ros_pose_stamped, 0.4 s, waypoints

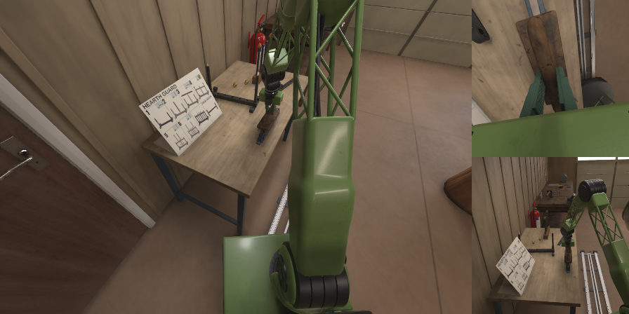R 810 -46 859, 7 -11 -99, -51 -86 6, 21. Base. Camera 15 190 1488, 62 -4 -78, -6 -100 0
pose: {position: {x: 0.8100, y: -0.0456, z: 0.8591}, orientation: {x: 0.963, y: -0.262, z: 0.050, w: 0.046}}
gripper: {position: 0.0212}
base: {forward: 0.0000, left: 0.0000, turn_left: 0.000}

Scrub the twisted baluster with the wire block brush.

pose: {position: {x: 0.8414, y: -0.0651, z: 0.8551}, orientation: {x: 0.963, y: -0.262, z: 0.046, w: 0.047}}
gripper: {position: 0.0000}
base: {forward: 0.0001, left: 0.0000, turn_left: 0.000}
